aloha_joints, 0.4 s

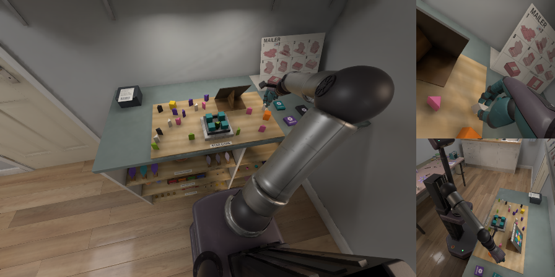R joints 55 32 25 89 -2 27 -19, 556 -310 885, 0 0 -100, 96 -29 0, 11, tips 15 33 125, 24 57 126, 6 61 126, -9 40 63, -21 39 57. Torso joints 542. Base. Head -12 54. Camera 13 137 1418, 57 -12 -81, -20 -98 0
[0.963, 0.553, 0.437, 1.555, -0.029, 0.463, -0.337, 0.11, 0.015, 0.033, 0.125, 0.024, 0.057, 0.126, 0.006, 0.061, 0.126, -0.009, 0.040, 0.063, -0.021, 0.039, 0.057, 0.542, 0.000, 0.000, 0.000, -0.204, 0.949]

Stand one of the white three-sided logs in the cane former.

[0.607, 0.309, 0.143, 1.656, -0.220, 0.546, 0.271, 0.00, 0.016, 0.039, 0.123, 0.023, 0.054, 0.125, 0.006, 0.058, 0.125, -0.010, 0.041, 0.061, -0.021, 0.040, 0.055, 0.542, 0.000, 0.000, 0.000, -0.205, 0.949]
